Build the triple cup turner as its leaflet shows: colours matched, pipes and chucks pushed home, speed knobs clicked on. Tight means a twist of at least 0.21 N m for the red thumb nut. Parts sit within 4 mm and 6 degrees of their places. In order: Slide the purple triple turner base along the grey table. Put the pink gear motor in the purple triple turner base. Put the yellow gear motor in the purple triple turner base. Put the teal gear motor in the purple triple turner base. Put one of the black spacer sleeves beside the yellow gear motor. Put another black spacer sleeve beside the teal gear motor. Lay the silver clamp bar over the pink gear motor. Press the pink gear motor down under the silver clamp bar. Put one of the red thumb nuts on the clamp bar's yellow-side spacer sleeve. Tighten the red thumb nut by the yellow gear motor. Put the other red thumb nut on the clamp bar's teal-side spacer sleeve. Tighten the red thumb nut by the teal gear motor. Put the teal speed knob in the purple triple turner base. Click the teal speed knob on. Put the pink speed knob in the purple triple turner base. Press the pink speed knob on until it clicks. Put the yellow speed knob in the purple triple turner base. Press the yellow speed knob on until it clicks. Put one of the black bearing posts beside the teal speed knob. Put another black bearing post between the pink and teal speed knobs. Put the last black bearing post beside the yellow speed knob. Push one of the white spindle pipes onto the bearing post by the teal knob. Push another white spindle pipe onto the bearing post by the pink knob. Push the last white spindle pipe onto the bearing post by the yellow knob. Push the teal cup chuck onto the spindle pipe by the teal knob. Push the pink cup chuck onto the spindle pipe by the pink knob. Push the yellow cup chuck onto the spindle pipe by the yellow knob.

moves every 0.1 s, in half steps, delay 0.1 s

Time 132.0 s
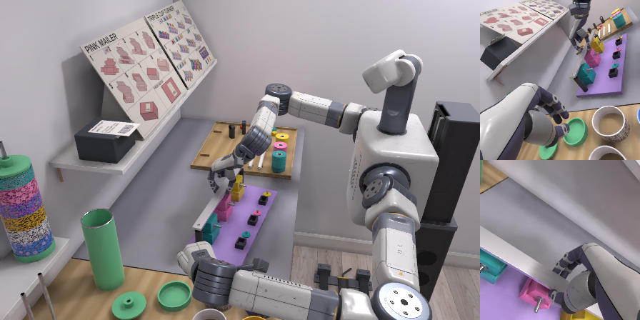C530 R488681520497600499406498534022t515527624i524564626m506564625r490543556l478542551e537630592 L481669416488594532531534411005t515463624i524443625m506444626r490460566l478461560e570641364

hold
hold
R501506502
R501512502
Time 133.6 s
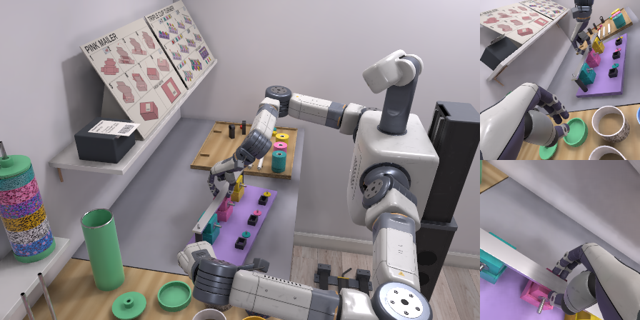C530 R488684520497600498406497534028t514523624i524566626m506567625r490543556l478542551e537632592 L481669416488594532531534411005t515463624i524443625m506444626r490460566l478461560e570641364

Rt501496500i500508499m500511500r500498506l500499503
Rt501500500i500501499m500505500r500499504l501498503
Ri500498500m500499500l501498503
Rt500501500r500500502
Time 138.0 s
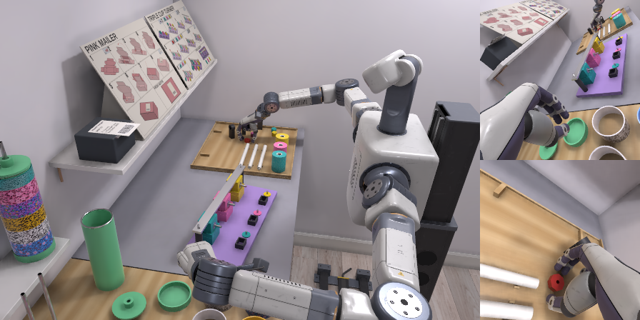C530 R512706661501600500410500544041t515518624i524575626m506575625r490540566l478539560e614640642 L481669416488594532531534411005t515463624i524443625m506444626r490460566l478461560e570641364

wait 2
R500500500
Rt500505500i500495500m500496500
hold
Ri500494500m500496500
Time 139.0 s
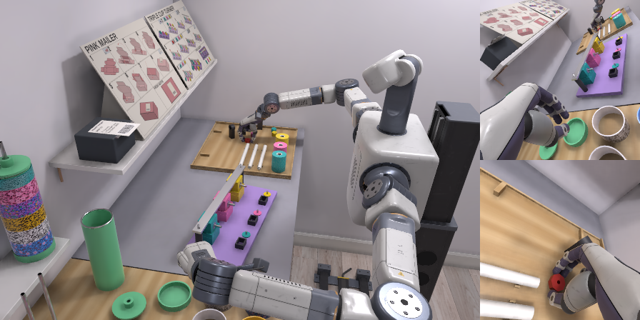C530 R512706660500600500410500544026t515525624i524565626m506568625r490540566l478539560e614640642 L481669416488594532531534411005t515463624i524443625m506444626r490460566l478461560e570641364

Rt500499500i500499499m501496500
Ri500500499m500496500
Rm500495500
Rt501509498i499495499m500499499r500500499
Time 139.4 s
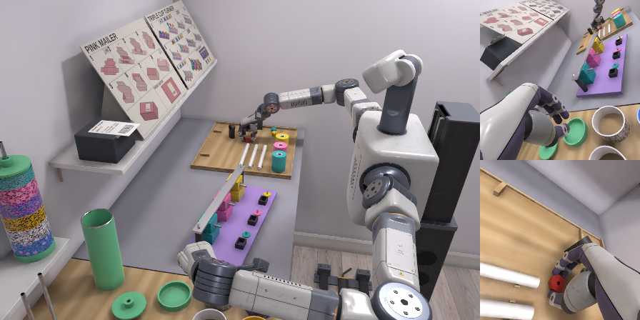C530 R512706661500600500410500544025t515524625i524564625m506564625r490540566l478539560e614640642 L481669416488594532531534411005t515463624i524443625m506444626r490460566l478461560e570641364

Rt501515497i499493499m500498499r500500497l501500497
R500490500t500511498i499495499m500499499
R500472500t500510498i499494499m499496499r500500497
R498452488t501511498i499493498m499495498r500500497l501500498
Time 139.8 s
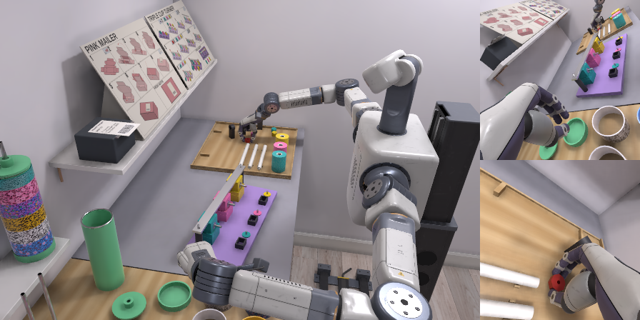C530 R512704661500600500410500544022t515527624i524563626m506565625r490540563l479539557e615640642 L481669416488594532531534411005t515463624i524443625m506444626r490460566l478461560e570641364

R498438466501498502500t501512497i499492498m500494498l501500498
R494440430500496500500t501513497r500500497l500500498
R491448394500496500500r500500497l500500498
R487462368500496500500l500500498e484490500 Le499500498
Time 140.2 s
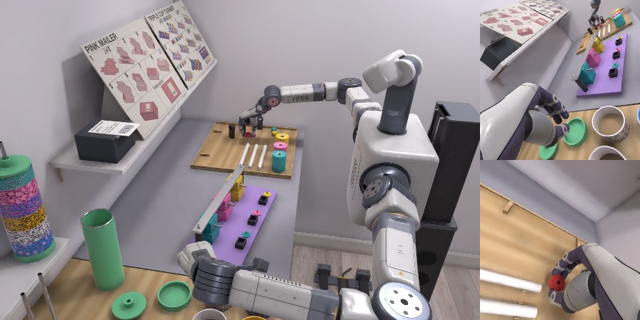C530 R511694649500600500410500543022t515527624i524562626m507564625r490540560l479539554e616639642 L481669416488594532531534411005t515463624i524443625m506444626r490460566l478461560e570641364

R487466358500496500500t502515496i498492497m499494497r500501498l500501498e474490500
R487466355500494500500t502517495i498491497m499493497r500501498l500501498e465490498
R488468360499494498500e449494498
R487466358499494498500r499501499l500501499e439488495
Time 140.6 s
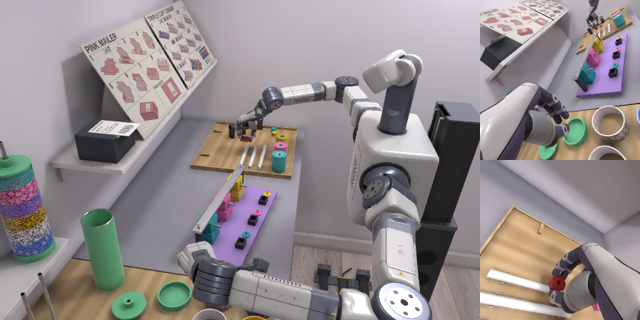C530 R509687623500600501408499540021t515527624i523562625m506564625r490541557l479540552e610637642 L481669416488594532531534411005t515463624i524443625m506444626r490460566l478461560e570641364

R487466358499496498500l500501499
R487466355500496500500
R489468357500496500500i499490497r500502499
R489466357500494500500
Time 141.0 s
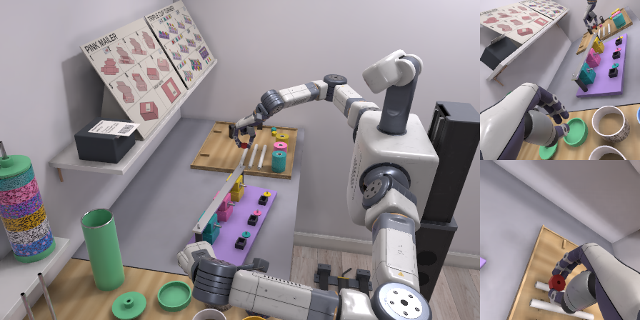C530 R506681596500600501407499538021t515527624i524562625m506564625r490542556l478541551e595635640 L481669416488594532531534411005t515463624i524443625m506444626r490460566l478461560e570641364

R487466358499494498500e390474464
R489468367499494498500e392468454
R491472378 Le502498499
R494484407
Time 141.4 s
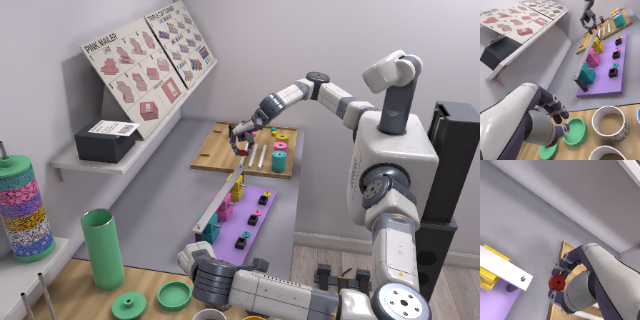C530 R504675571500600501406500534021t515527624i524562625m506564625r490543556l478541551e575630632 L481669416489594532531534411005t515463624i524443625m506444626r490460566l478461560e570642364

R494502443500498500500
R497516474
hold
hold
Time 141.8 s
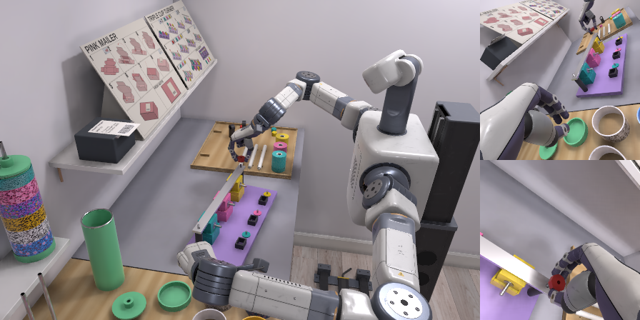C530 R504676563500600501406500534021t515527624i524562625m506564625r490543556l478541551e568629628 L481669416488594532531534411005t515463624i524443625m506444626r490460566l478461560e570641364

hold
R500504500495500504500
R500508500491500505500
R500514500491500505500
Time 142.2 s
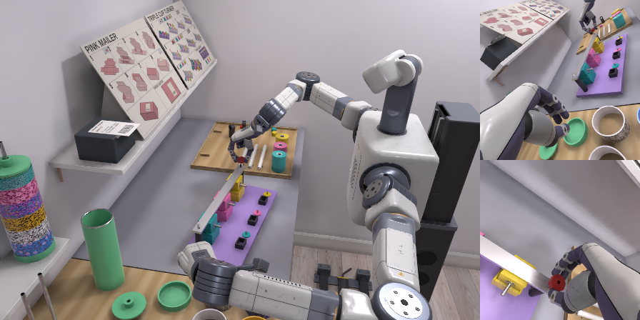C530 R503677563498600498406499534021t515527624i524562625m506564625r490543556l478541551e569630629 L481669416488594532531534411005t515463624i524443625m506444626r490460566l478461560e570641364

R500516500
R500520500
R500520500
R500516500
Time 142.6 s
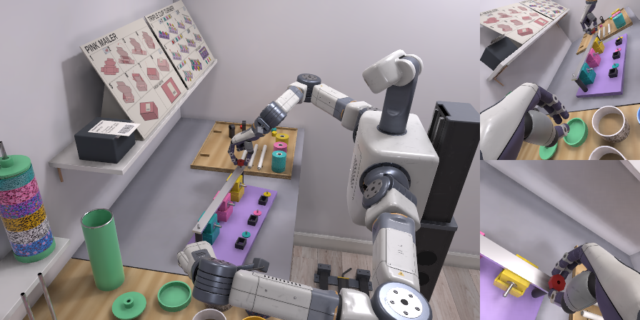C530 R503680563497600496406499534021t515527624i524562625m506564625r490543556l478541551e570632629 L481669416488594532531534411005t515463624i524443625m506444626r490460566l478461560e570641364

hold
hold
hold
R503500500t501512497i498493498m500495498
R503498500t500504499i499498499m500498499
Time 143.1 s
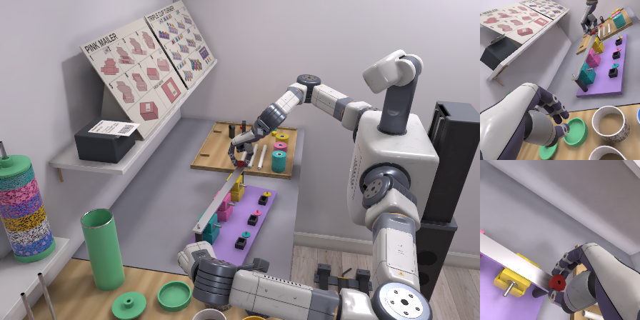C530 R503680563497600496406498534021t515527624i524562625m506564625r490543556l478541551e570632629 L481669416488594532531534411005t515463624i524443625m506444626r490460566l478461560e570641364

R498498494t500499500i500501500m500501500
R494498487t500497500i500502500m500503500
R503498472t500495500i500504500m500504500
R516498472
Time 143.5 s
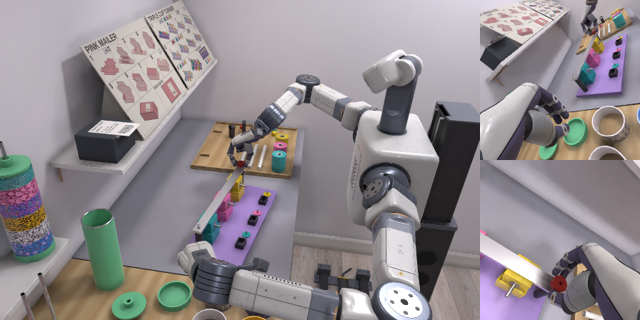C530 R503680561497600496406499534027t515524624i524565626m506568625r490543556l478541551e568632628 L481669416488594532531534411005t515463624i524443625m506444626r490460566l478461560e570641364

R529500510t500499500m500502500
R532500554m500497499
R505502566m500493498
R474502544m500493498
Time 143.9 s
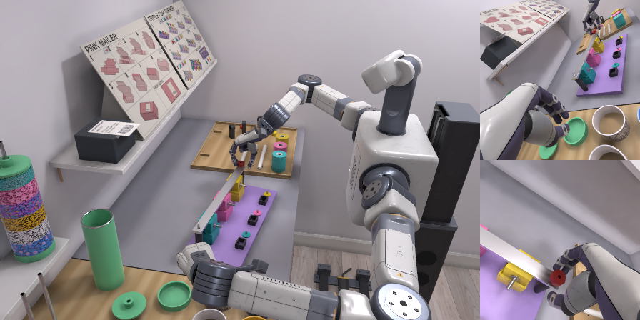C530 R507680566497600496406498533034t515523624i525574626m506571625r490543556l478541551e574633632 L481669416489594532532534411005t515463624i524443625m506444626r490460566l478461560e570641364

R453502487i498492499m500498500
R456500437i500501499m500500501r500499502l500499501e430492459
R496500429i500503500m500501501r500499504l500499503e442490464
R531498456501500502500t508506500m500501500e479490484
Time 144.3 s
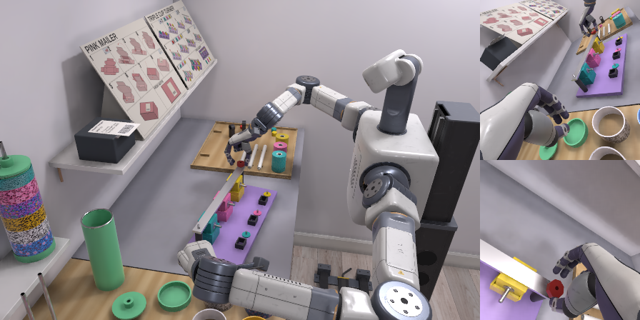C530 R501680560498600496406499533034t512520624i524569625m506569625r490542558l478541552e566632627 L481669416488594532531534411005t515463624i524443625m506444626r490460566l478461560e570641364

R549500519r500500503l500500503e536498522
R542500567t501501500r500500503l500500503
R507502575
R473502546m500494498r500500502
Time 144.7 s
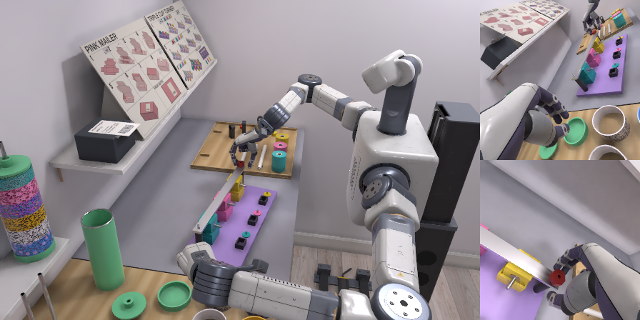C530 R507680566497600496406498533034t516523624i525575626m506571625r490542562l478540556e575633632 L481669416488594532531534411005t515463624i524443625m506444626r490460566l478461560e570641364

R453500484i499495499m500499500l501500501
R457500435r500500502l501500501
R496502429l500500501e442492464
R528500456t506506500r500499501l500500501e480494488
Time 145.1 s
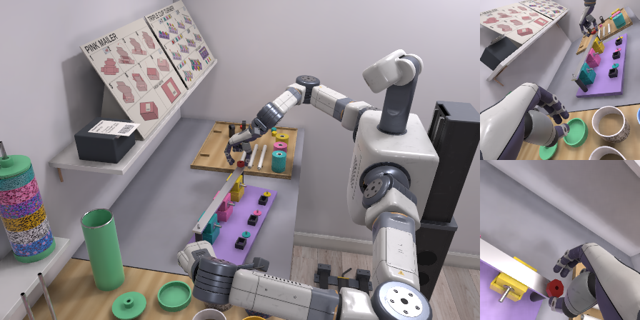C530 R501680560497600496406499533035t513520624i524570625m506570625r490542564l478540557e566633627 L481669416488594532531534411005t515463624i524443625m506444626r490460566l478461560e570641364

R549500519i500501500r500499501e539498525
R543500565r500499501e575502544
R507502575r500499501l500499501 Le499498498
R471502544i499496500m500494499r500499501
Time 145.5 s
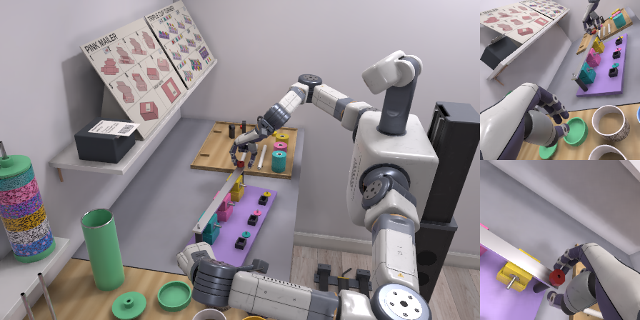C530 R507680566497600496406498533034t515523624i525575626m506571625r490541565l478540558e575632632 L481669416489594532531534411005t515463624i524443625m506444626r490460566l478461560e570642364

R452498482i499494500m500499500
R460502435i500498500l501500501
R496500429
R528500456t507506500i500501500
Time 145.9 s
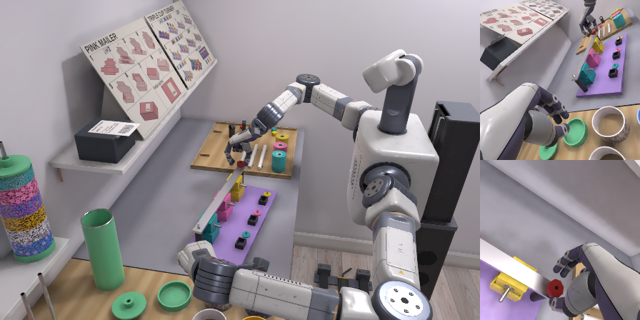C530 R501680560497600496406499533034t513520625i524569626m506570625r490540566l479539559e566632627 L481669416489594532531534411005t515463624i524443625m506444626r490460566l478461560e570641364

R548502518
R543500565
R507502575
R473502546m499494498
